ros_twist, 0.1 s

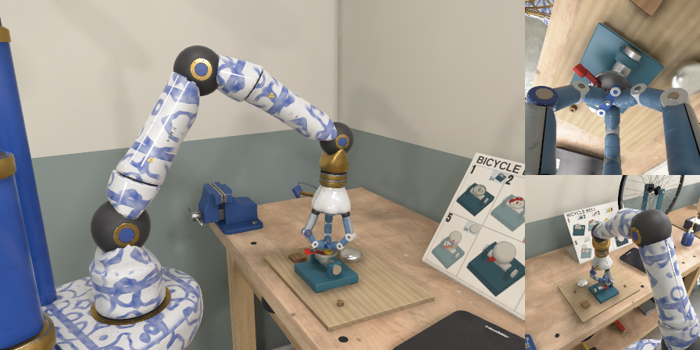R 444 -214 88, -9 3 -100, 92 -38 -9, 11, tips 0 -17 133, 9 6 132, -11 6 131. Base. Camera -309 -766 527, 68 68 -27, 70 -71 -4

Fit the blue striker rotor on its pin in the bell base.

twist: {linear: {x: 0.000, y: 0.000, z: -0.017}, angular: {x: 0.00, y: 0.00, z: 0.00}}
gripper: {position: 0.007}
thumb: {thumb_x: 0.000, thumb_y: 0.000, thumb_z: 0.000}
index: {index_x: 0.000, index_y: 0.000, index_z: 0.000}
middle: {middle_x: 0.000, middle_y: 0.000, middle_z: 0.000}
cmd_vel: {linear: {x: 0.000, y: 0.000}, angular: {z: 0.00}}
